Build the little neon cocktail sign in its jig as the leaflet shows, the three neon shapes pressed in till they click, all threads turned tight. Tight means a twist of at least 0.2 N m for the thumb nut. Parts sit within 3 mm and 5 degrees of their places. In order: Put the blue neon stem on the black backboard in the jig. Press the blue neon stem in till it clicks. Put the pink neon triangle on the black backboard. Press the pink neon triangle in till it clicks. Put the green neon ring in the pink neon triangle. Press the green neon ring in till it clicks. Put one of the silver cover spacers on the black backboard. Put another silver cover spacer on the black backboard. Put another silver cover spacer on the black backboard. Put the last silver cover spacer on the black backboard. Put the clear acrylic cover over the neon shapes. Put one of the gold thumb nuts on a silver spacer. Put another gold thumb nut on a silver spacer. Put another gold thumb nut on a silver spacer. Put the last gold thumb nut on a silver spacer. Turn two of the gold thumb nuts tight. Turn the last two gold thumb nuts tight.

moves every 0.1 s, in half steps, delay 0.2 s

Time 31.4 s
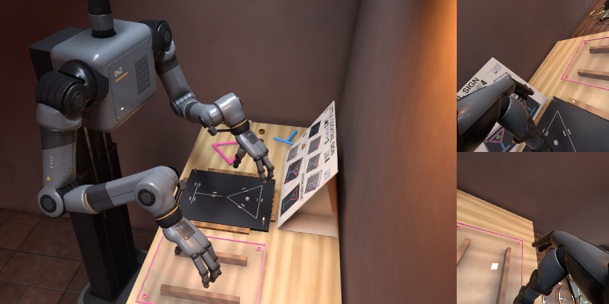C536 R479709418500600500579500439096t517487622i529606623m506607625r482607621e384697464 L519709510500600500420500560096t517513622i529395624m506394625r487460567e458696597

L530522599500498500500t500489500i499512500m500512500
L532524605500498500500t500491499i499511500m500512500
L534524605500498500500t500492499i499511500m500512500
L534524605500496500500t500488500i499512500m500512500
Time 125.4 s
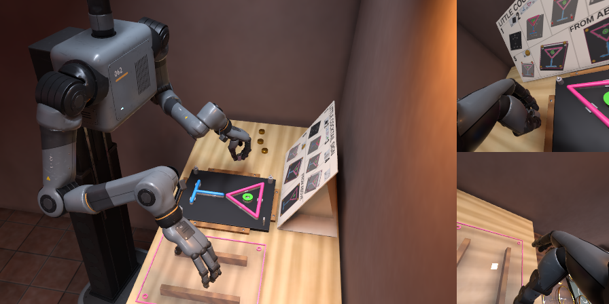C536 R479709418500600500579500439096t517487622i529606623m506607625r482607621e384697464 L512729554500600501408500460010t516467623i525441624m506442624r487458556e434694616

L526500403498536500500e563506464
L526502403498536500500
L526502403498538500500
L524502401498538500500
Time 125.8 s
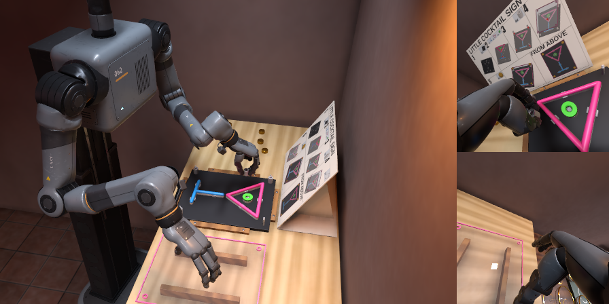C536 R479709418500600500579500439096t517487622i529606623m506607625r482607621e384697464 L518729533500600501401500487010t516467623i525441624m506442624r487458556e447697608

L526502403498538500500
L526502403498538500500
L526500403498536500500e556486452
L524502407498536500500
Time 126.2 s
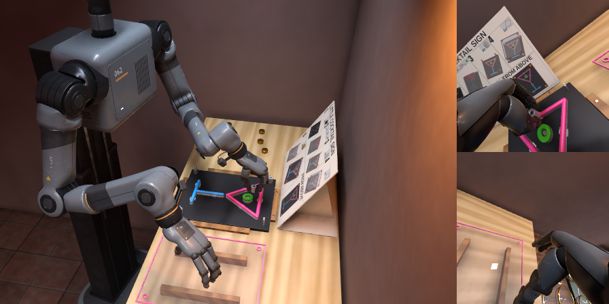C536 R479709418500600500579500439096t517487622i529606623m506607625r482607621e384697464 L524730509500600501402500519010t516467623i525441624m506442624r487458556e461696594

L523504415498534500500
L518512435496524500500
L510520460498514500500
L503514482498508500500
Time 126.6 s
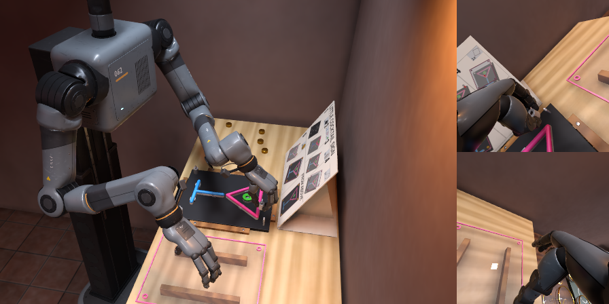C536 R479709418500600500579500439096t517487622i529606623m506607625r482607621e384697464 L528731492500600501408500540010t516467623i525441624m506442624r487458556e470693586

L502506496
hold
L500500502
hold
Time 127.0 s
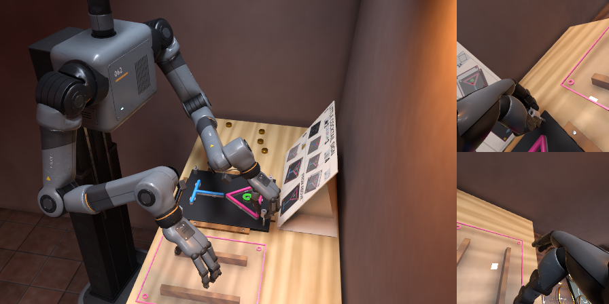C536 R479709418500600500579500439096t517487622i529606623m506607625r482607621e384697464 L529734488500600500410500544010t516467623i525441624m506442624r487458556e472692582

hold
hold
L504508504
L506516504
L504520504
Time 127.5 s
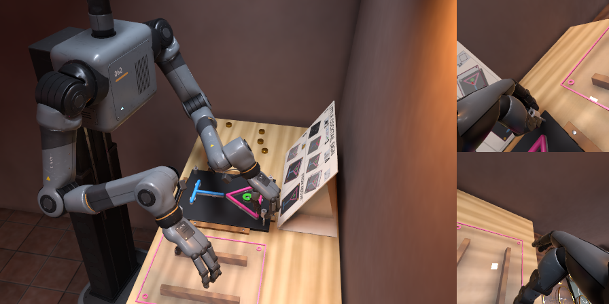C536 R479709418500600500579500439096t517487622i529606623m506607625r482607621e384697464 L529734488500600500410500544010t516467623i525441624m506442624r487458556e472692582

L500522500
L500514500
hold
hold
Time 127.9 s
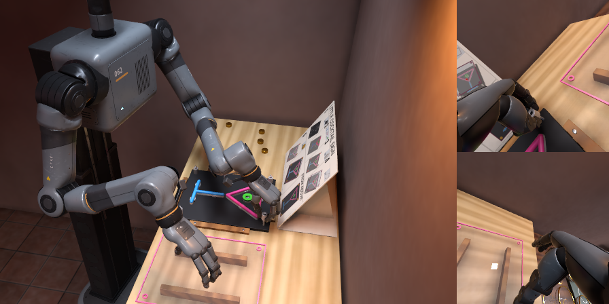C536 R479709418500600500579500439096t517487622i529606623m506607625r482607621e384697464 L530738489500600500410500544010t516468623i525441624m506442624r487458556e471692583

L500516500
L500530500
L500534502
L500528500t500492498i500503500m500503499r500499500
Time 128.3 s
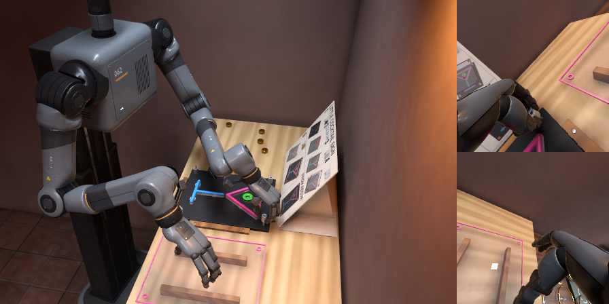C536 R479709418500600500579500439096t517487622i529606623m506607625r482607621e384697464 L530740489500600500410500544010t516468624i525441624m506442624r487458556e471692582

L500518500t500497500i500501500m500501500r500499500
Lt500501500i500499500m500499500r500501500
Lt500501500m500499500r500501500
Lt500503500i500498500m500498500
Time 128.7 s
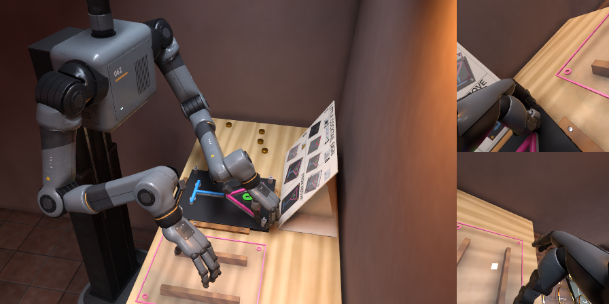C536 R478709418500600500579500439096t517487622i529606623m506607625r482607621e384697464 L530744489500600500410500544010t516468624i525440625m506442625r486457556e470693582

Lt500503500i500498500m500498500
Lt500507500i501494500m500492500r500500502
Lt501511500i501489500m500490500r500501505
Lt501511500i501488500m500490500r500501505
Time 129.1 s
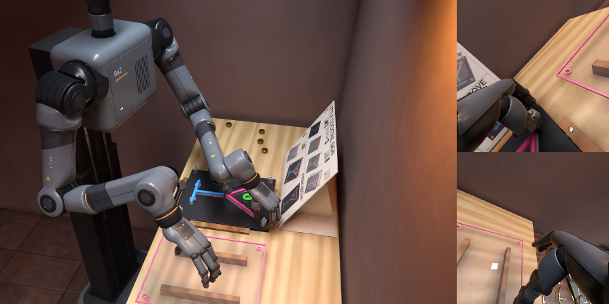C536 R479709418500600500579500439096t517487622i529606623m506607625r482607621e384697464 L530744489500600500410500544014t516469623i525438624m506440625r487458557e470693582

Lt501510500i501489500m500493500r500501506
Lt500507500i501492500r500501505
L496504500i500500501m500500501r500500504
L494504500t500505501i500505500m500501500
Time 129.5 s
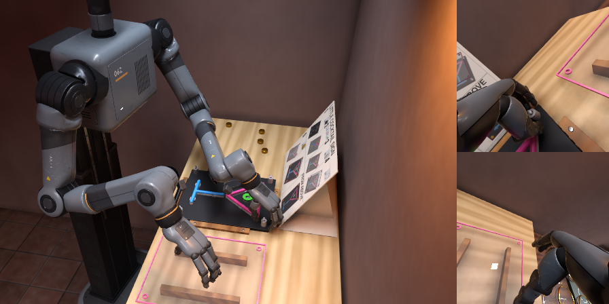C536 R479709418500600500579500439096t517487622i529606623m506607625r482607621e384697464 L530745489500600500410500544034t517478623i526426624m506429624r487460563e470693582

Lt500504501i499506500m500502500r500500501
L496504500t500503502r500500501
Lt500502501
Lt500499501i500499500
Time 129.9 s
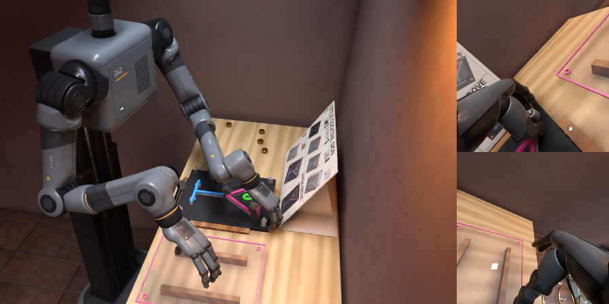C536 R479709418500600500579500439096t517487622i529606623m506607625r482607621e384697464 L530744489500600500410500544034t517479623i526429624m506430625r487460566e470693582

Lt500498500i500501500m500502500
Rr500498500 Lt501494499i500503500m500503499r500500498
Rr502480501 Lt501494499i500504500m500504499r500500497
Rr504449488
Rr505438459 Lr500500497
Rr503457448 Lt500497499i500504499r500500497
Rr501484460 Lt500496499i500505499m500501500
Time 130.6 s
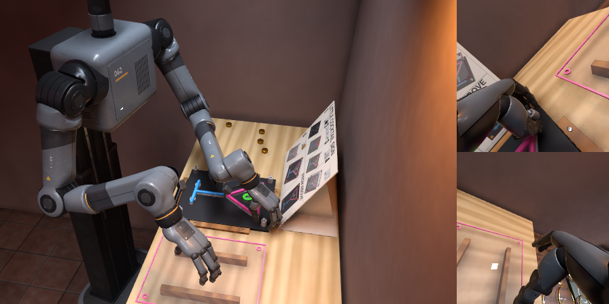C536 R479709418500600500579500439096t517487622i529606623m506607625r484583621e384697464 L530744489500600500410500544027t517474623i526429625m506434624r487460564e470693582

Rr500498485 Lt500495499r500500497
Rr500500494 Lt500495499i500506498m500502499
R500500500500502500500t500503501i500498501m500497500 L498498502t500498500i500505499m500501500r500499497
R498504496504508506500t500508502i499492501m500492500 L498472502t500502500i500504499m500499500
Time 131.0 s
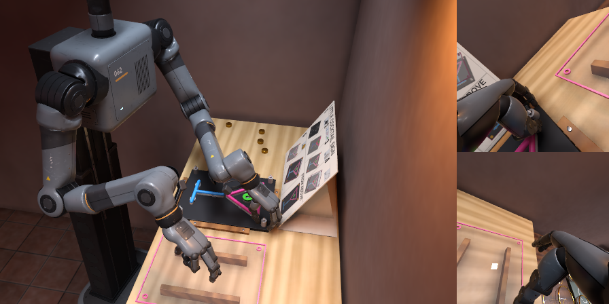C536 R479709418500600500579500439096t517487622i529606623m506607625r487540570e384697464 L530745489500600500410500544024t517472622i526429625m506435624r487460561e470693582

R496510492508516512500t500512502i499489501m500488500 L498440500t500504501i500503500m500498501r500499499e512494508
R494512490511520514500t500510501i499488500m500488500 L496418498500496502500t500506501i500499500m500494501r500501509e516492499
R494512490513522514500t500511500i499489500m500488500 L494418496502490504500t500504501m500496501r500501509e516492487
R494514488512522512500t500509500i499488500m500488500 L488440490504480510500r500501506e525486475
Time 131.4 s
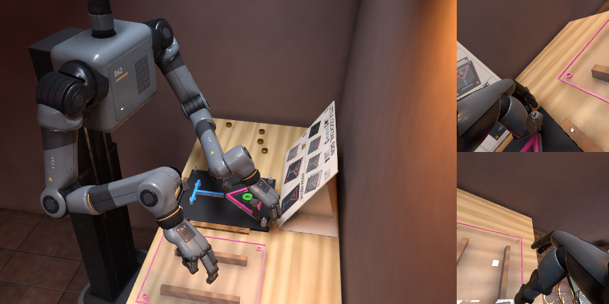C536 R478711417496600503575505435088t517494624i528598625m506600625r487540567e386697464 L530739489500600500410500544022t517472622i525432624m506435624r487459558e471692583

R494514488512520512500t500510500i499488500m500488500 L483464487507472516500r500500502e535476469
R494512488512520512500t500511500i499488500m500488500 L481484485507468520500e537474467
R494514490512520512500t500510500i499488500m500488500 L481494485507468520500e535474467
R496514490514520511500t500509500i499490500m500488500 L479500487505468518500e531474471
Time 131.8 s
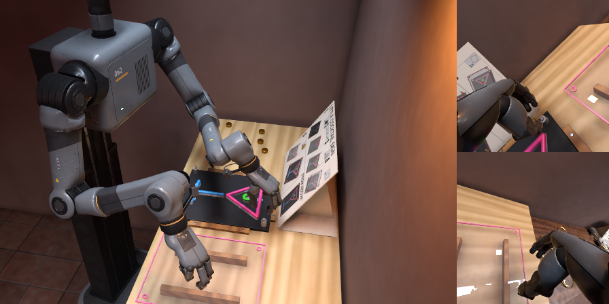C536 R476713415489598514563518425060t517507624i527583625m506584625r487540567e392697463 L527726487493600502405493531029t517476623i526430624m506431624r487460566e476689579

R494512488514522509500t500509500i500495500m500495500 L480500489503466518500e529474473
R494512488514522509500t500505500i500499500 L482500489503466520500e525474475
R492512488514520507500t500509498i499494499m500495498r500500499 L482500489501468520500e523476477
R492514488514520507500t500501500i500498500m500498500r500500501 L481498487499468518500e521476481
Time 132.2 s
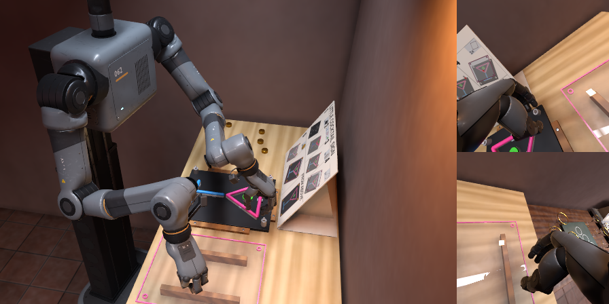C536 R475716413484595527549531418036t517518624i526571625m506571625r487540567e398697462 L522725484479598501402479507029t517476623i526430624m506431624r487460567e483684572

R492514490514520507500t500504499i500498500m500498500r500499500 L480500489499468518500e521478485
R494512490516520507500t501514497i500494499m500495499r500500498 L480498489497468518500e520480489
R494512488516522505500t500502500i500499500m500499500r500500499 L482500491497466518500e518482493
R492514488516522505500t499498501i500502501m500501501r500500501 L482500491495466518500e518482495
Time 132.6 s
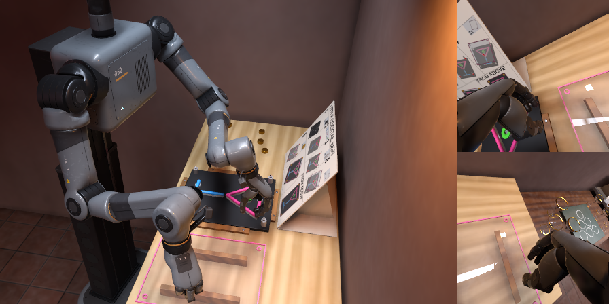C536 R473719411484590540534543416028t517523623i525568625m506569624r487540567e403696461 L517725481466594494408465483029t517476623i526430624m506431624r487460567e487679568

R492514488516520505500i500505501 L480500489493468518500e510490498
R490514488516520503500r500500501 L480500489491468516500e506494502
R490514490516520503500m500501500 L478500489491468516500e500500504
R490514490516520503500t500499500 L478500491491468516500e492510504
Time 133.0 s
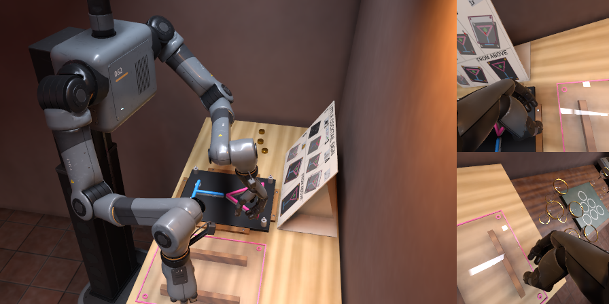C536 R472722409488584553518554418025t517526624i525568625m506568625r487540567e408695460 L513725478457588480420452463029t517476623i526430624m506431624r487460567e490676567

R492512490516520501500 L478500491489468516500e492510508
R492512490516520501500 L478500491489466514500e497508514
R490514490516522501500e502496488 L478500491489466514500e491514514
R490514488516522501500e491496482 L476502491486468513500
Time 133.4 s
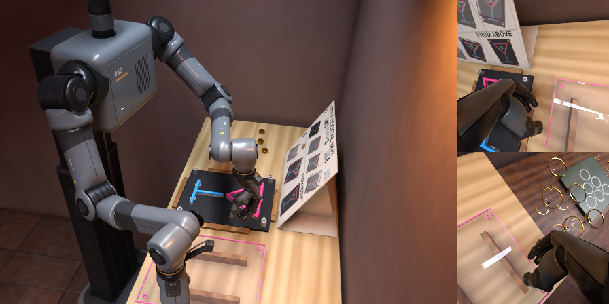C536 R470724408496576565505565424028t516525624i526569625m506569625r487540567e411694459 L508725475454580462437440450029t517476623i526430624m506431624r487460567e490677569

R490512488514518499500e495496486 L476504491486468513500
R494508494510512500500e500498494 L480510491486472511500
L484516493490478506500
R500500500500500500500 L490512496494488502500
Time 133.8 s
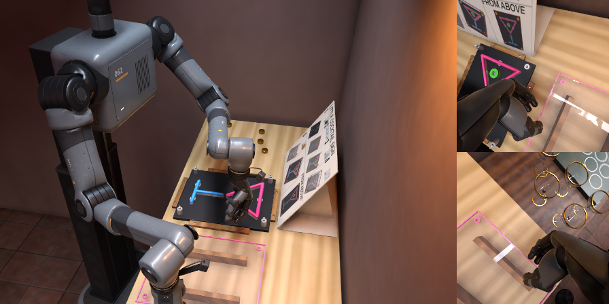C536 R468727406506568573494573432028t516524624i526569625m506569625r487540567e411693456 L503725473458571444457430443029t517476623i526430624m506431624r487460567e486681572

hold
L500502500
hold
L500500500
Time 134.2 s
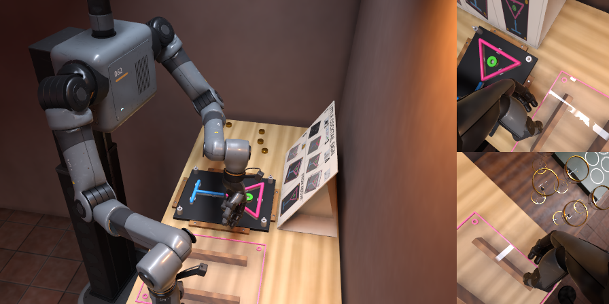C536 R468727405508567574493575434028t516524624i526569625m506569625r487540567e411693456 L501727472462567436465426443029t517476623i526430624m506431624r487460567e483684573

hold
R500502502 L500504502
R498520498 L502524500
R494538494500498500500 L506544500
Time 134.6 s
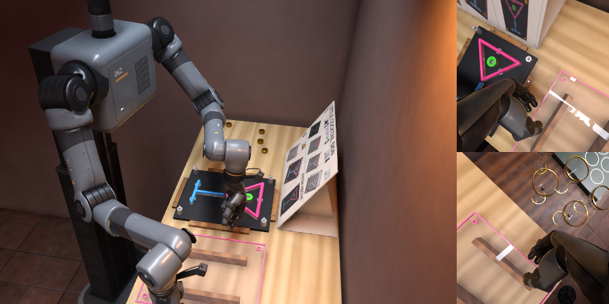C536 R468728405508567574493574434028t516524624i526569625m506569625r487540567e411693456 L501727471462567436465426443029t517476623i526430624m506431624r487460567e483684573

R494548494 L504550498
R496548496 L502546500500498500500
R498542498 L500536500
R498536500 L500526502
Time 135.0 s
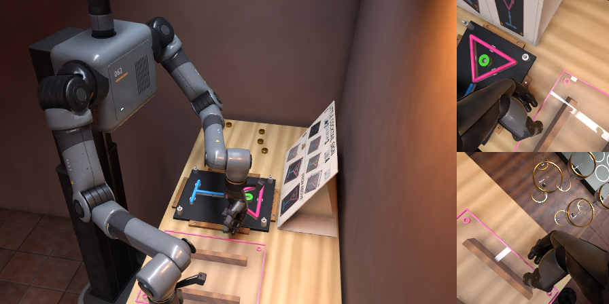C536 R467736405507567574494575434028t516524624i526569625m506569625r487540567e410694456 L502736471462567436465426443029t517476623i526430624m506431624r487460567e481685573

R500528502 L498514502
R500520500
R500510500
R500504500
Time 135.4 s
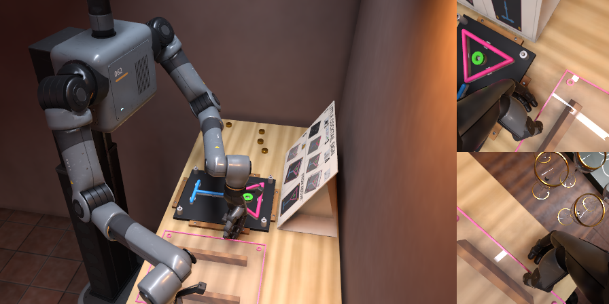C536 R467743404507567574494575434028t516524624i526569625m506569625r487540567e409694457 L502741471462567436466426442029t517476623i526430624m506431624r487460567e480686573

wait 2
R500504500
R500508500
Rm500503501
Rm500504501
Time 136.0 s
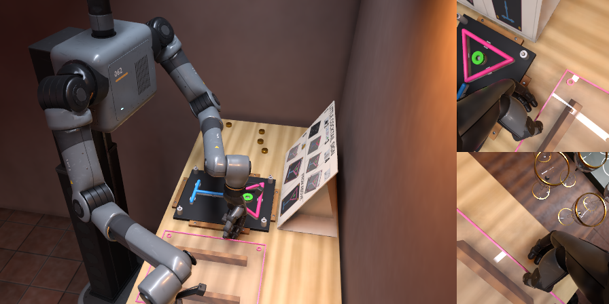C536 R467744404507567574493574433027t516524624i526569625m506567624r487540567e409694457 L502741471462567436466426442029t517476623i526430624m506431624r487460567e480686573

Rm500505501 L502500498
Rm500506501
R500504504
R502496508504498500500m500507502 L500500492496500502500
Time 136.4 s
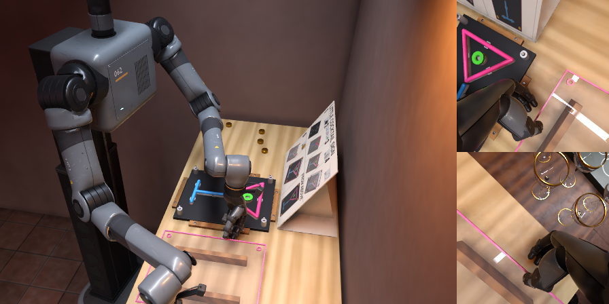C536 R467744404507567574493574433026t516524624i526569625m506566624r487540567e409694457 L502741471462567436466426442029t517476623i526430624m506431624r487460567e480686572

R503490514506498500500m500507502 L497500482492500504500
R505490520510500498500 L497502478492500506500
R505494524514500497500 L497502480490500506500
R505498524514500499500m500498500 L497500482490500506500
